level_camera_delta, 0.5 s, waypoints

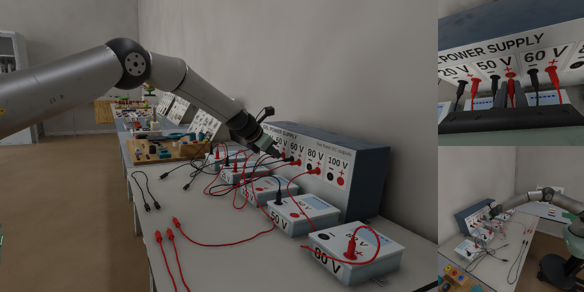R 204 249 877, 68 61 40, 40 15 -90, 13. Base. Camera 375, 1 25 97, 100 -3 0

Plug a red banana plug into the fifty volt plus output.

R506500503500500500487 B500500500
